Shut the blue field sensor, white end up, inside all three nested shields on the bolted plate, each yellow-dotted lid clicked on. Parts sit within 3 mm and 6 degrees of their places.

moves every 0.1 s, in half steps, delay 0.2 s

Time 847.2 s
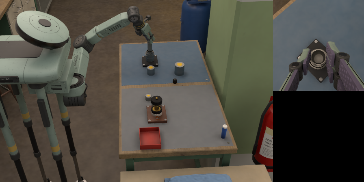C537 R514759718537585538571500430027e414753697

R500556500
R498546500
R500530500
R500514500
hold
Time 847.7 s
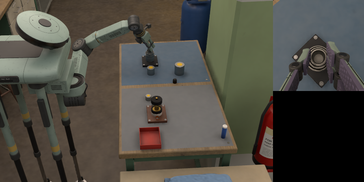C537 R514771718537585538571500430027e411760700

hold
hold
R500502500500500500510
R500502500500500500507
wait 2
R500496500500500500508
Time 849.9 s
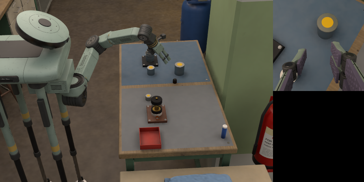C537 R537765669546584529554500416042e439750691

R548500397500520500500
R548500395500520498500
R546500395500520498500
R546500399500520498500
R546500399500522498500e562500454
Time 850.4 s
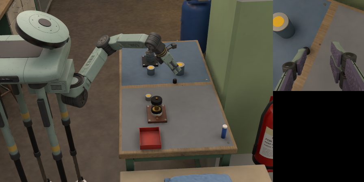C537 R549765642550584521539500408042e455747682

R548500397500520498500e561502450
R548500393500520498500e561500444
R548500395500520498500e557498441
R546500397500520498500e555500439
R546500399500520498500
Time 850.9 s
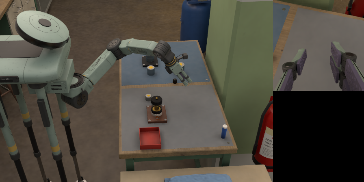C537 R561765615554583512522500402042e472746667

R548500395500520496500
R548500397500518496500
R548498399500516498500
R546498399500516498500
R548500393500516498500
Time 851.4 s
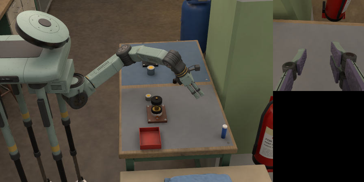C537 R574765589556583503506500400042e484746648

R548500395500516498500
R548500399500514496500
R548502399500512496500
R545504403500510498500
R537508416500508498500
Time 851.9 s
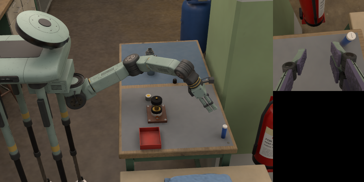C537 R586766562556583496492500400042e493747622

R527512442500506496500
R516508471
R508504492
hold
hold
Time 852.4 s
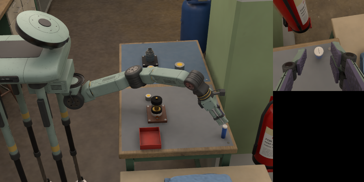C537 R593768546557582493487500401042e494749605

hold
R508516498
R514532497
R516542497
R514540499500500500490
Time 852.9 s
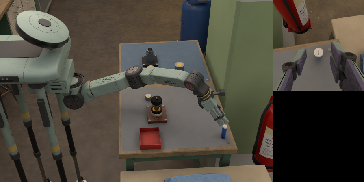C537 R594770546557582493487500401042e494751605

R512532499
R508524500
hold
hold
hold
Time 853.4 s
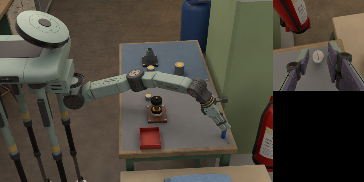C537 R597778545557582493487500401032e495754605

R500500500500500500480
hold
hold
hold
hold
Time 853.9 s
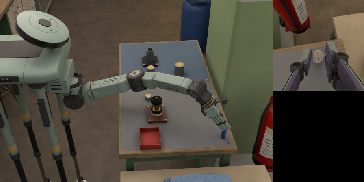C537 R597778545557582493487500401021e495754605

hold
hold
hold
R498488502
R495478510
R482474533500496500500
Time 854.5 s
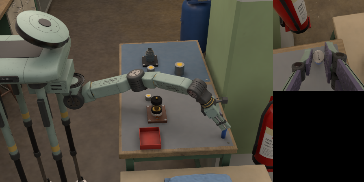C537 R597778545557582493487500401020e495754605

R469478560500494500500
R459480584500492502500
R453482595498490502500
R450484601500488502500e478490605
R448484601500486502500
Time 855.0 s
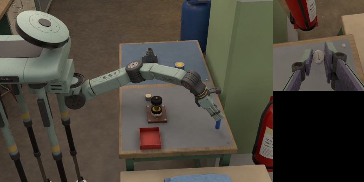C537 R589772561558581495492500400020e493750625

R450484599500484502500
R448482601500484502500
R450484601500484502500e466502578
R450486601500482502500e470516574
R450486601500482502500e464512572
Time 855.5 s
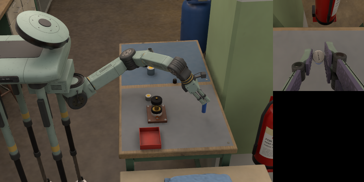C537 R575767587558581503505500400020e484748649

R448482603500482502500e456500569
R448482603502480502500
R450484601500480502500
R448484601500480502500
R448484603500480502500
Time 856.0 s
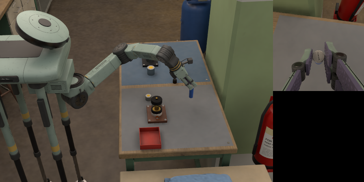C537 R562763613556582512521500402020e473749667

R448484603502480502500
R450484601500480500500
R448484601500478500500e430488544
R448484603500478502500
R448484601500480502500
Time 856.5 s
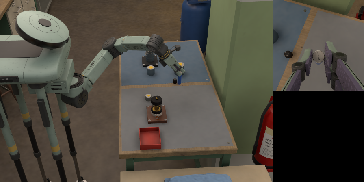C537 R549759639554582522538499408020e457747681

R450484599500482500500
R448486601500482500500
R448486599500482502500
R450486599500482502500
R449486597502482500500
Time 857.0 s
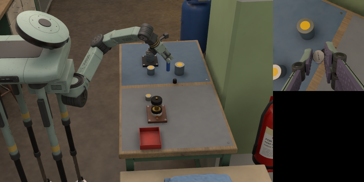C537 R535755665549582530553499415020e439748690

R448486601502482500500
R448486599500484500500e447512517
R450486599500486500500e451514515
R450490599500486502500
R450490599502488502500
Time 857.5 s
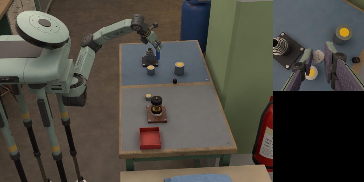C537 R522751691544582537565499424020e424750695

R449492595502490500500
R458494578500492500500
R469498558500494500500
R486500531
R495500510
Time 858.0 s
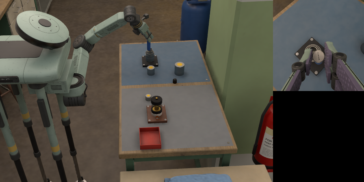C537 R511750713541582540571500429020e414752697

hold
hold
hold
R513500513
R526504527
R523516523
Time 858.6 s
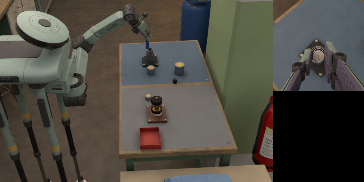C537 R510750714540582541571500430020e414752697

R511526509
R502534502
R500542502
R500556500
R500566500
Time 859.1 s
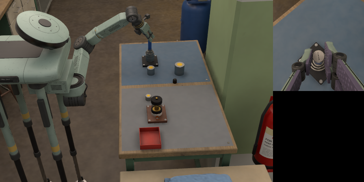C537 R514756718540582541571500430020e414756698

R500558500
R500542500
R500522498
hold
hold
